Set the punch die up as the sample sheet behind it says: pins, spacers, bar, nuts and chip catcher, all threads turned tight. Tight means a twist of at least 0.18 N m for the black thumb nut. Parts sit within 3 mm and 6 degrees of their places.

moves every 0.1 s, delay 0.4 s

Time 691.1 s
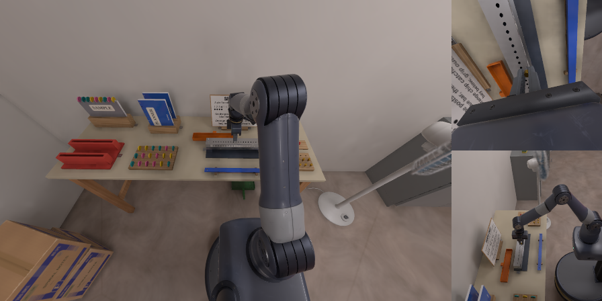C552 R505650388501600500499500400010e521547320 E500552

R480507502
R492511500
R499508499
hold
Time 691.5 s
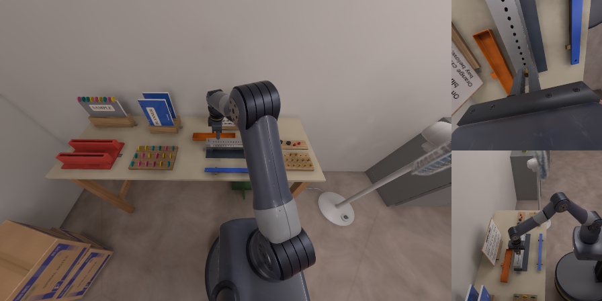C552 R484649391501600500499500400010e512552323 E500552

hold
hold
hold
hold
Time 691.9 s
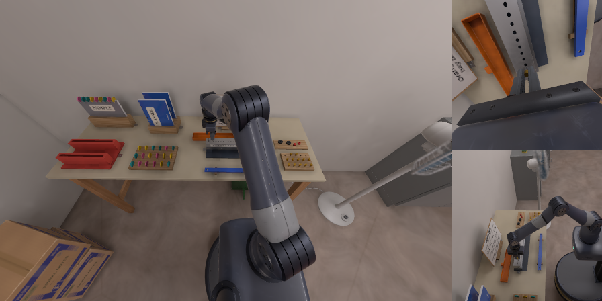C552 R480653392500600500499500400010e510554324 E500552

hold
R502499500
hold
hold
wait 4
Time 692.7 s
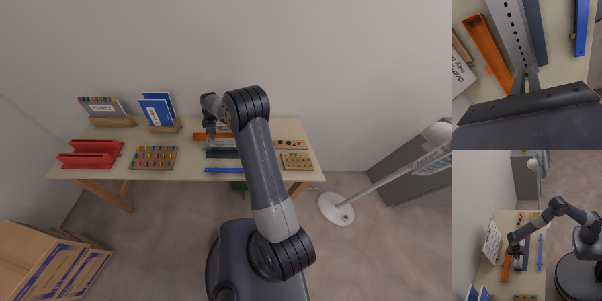C552 R480653392500600500499500400010e511555324 E500552

hold
R503501500
R503503500
R502504500
R501504499
R501504499
R501504499
R501504499
R501504499
